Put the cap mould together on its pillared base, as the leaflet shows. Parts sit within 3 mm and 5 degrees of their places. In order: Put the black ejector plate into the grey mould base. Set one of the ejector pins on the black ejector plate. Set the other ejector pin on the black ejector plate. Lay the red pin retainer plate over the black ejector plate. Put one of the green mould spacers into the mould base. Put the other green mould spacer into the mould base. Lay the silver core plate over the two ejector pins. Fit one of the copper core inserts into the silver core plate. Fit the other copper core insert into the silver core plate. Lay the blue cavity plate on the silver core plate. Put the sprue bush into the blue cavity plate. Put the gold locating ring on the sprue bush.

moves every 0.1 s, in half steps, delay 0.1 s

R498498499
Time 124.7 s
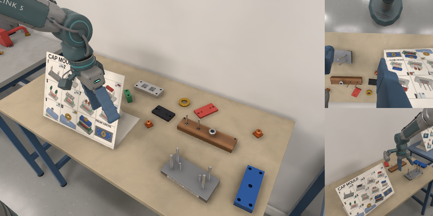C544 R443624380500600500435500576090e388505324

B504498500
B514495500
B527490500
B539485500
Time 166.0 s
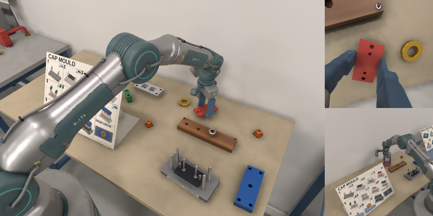C544 R533686442496599510461489591051e475580377

R479450409498534499500
R478456401498536499500
R476458402498536502500
R477460401498536502500
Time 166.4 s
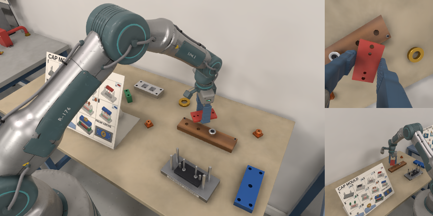C544 R529677422499599512486488598051e471559366

R478460401498536500500
R477460401498538500500
R476460402496538500500
R477460403496536501500
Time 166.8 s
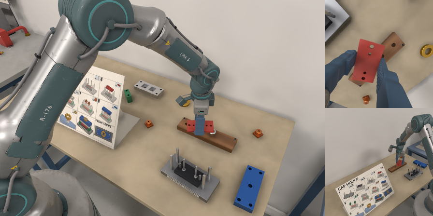C544 R525669401502599512515488598051e466543353

R475460401498536500500
R477460400498536501500
R478464401498536501500
R477476402496536502500
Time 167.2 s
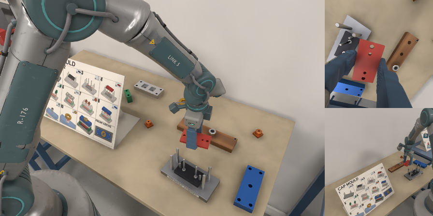C544 R520661380505599511541488590051e458531340

R478490409497534502500
R484510436498526501500
R493526468497518500500
R497522490497510500500
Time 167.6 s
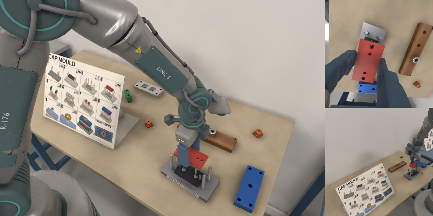C544 R516661363507599509560489579051e454525331

hold
R496494498
hold
hold
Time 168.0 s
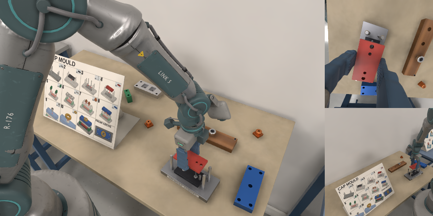C544 R516664362507599508563489577051e456526332

R499500501
R499502501
R497504500499498501500
R496504501
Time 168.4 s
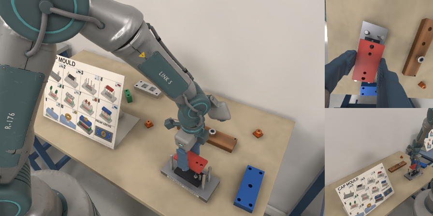C544 R516665363507599508562489577051e456527332

R496504501500500500500
R497504500
R497502497
R496502498
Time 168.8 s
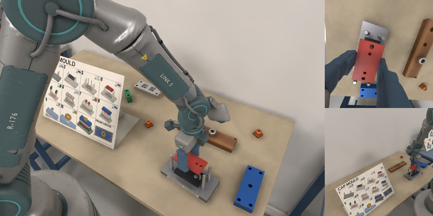C544 R516667363507599508562489578051e457528333

R497502500
R497502500
R497504500
R497508500
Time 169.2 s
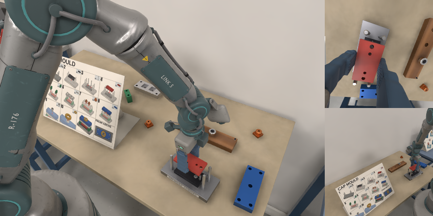C544 R516668363507599508562490578051e458528333

R497496500500500500500
hold
hold
hold
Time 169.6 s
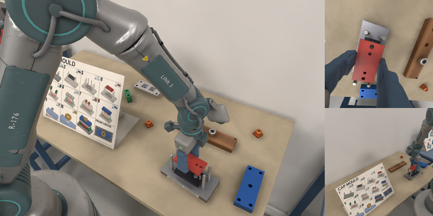C544 R516668363507599508562490578051e458528333

hold
hold
hold
R499494501
R499492501
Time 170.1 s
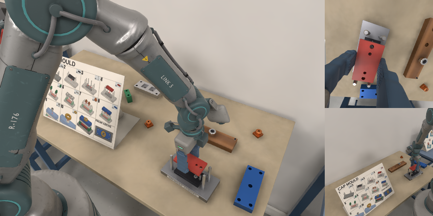C544 R516668363507599508562489578051e458528333

hold
R497498500501500501500
R497502500
R497502500
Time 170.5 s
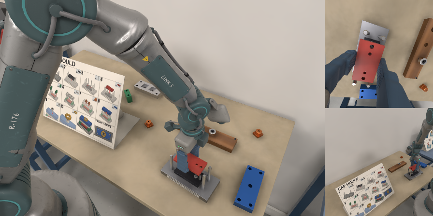C544 R516668363506599509562489578051e458528333

R497504500
R497506500
R497506500
R497506500
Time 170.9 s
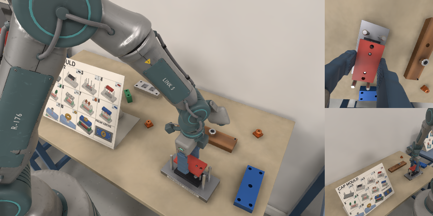C544 R516670363506599509562489578051e460529334

R496506498
R497506500
R497506500
R497506500
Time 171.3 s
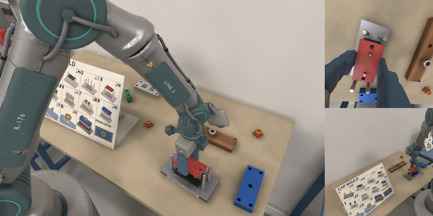C544 R516672363506599509562489578051e461530334

R497506500
R497506500
R499506499
R499506499
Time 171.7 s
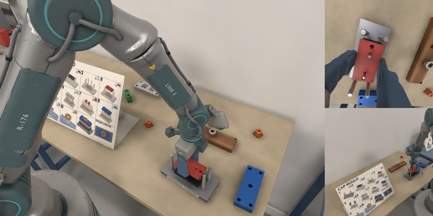C544 R516675363506599509562489578051e462532335

R497506500
R497504500
R496502498
R496502498
